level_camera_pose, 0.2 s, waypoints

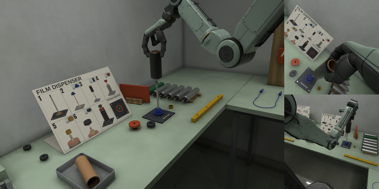R 46 199 1027, 0 100 0, -85 0 52, 50, tips 18 20 148, 31 89 150, 8 89 150, -13 51 67. Camera 538, -3 37 93, 100 8 0
R511550507500600500415500552050t500500500i500500500m500500500r500500500

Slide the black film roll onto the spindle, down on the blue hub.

R511557506500600500415500552035t502532492i498483496m500483495
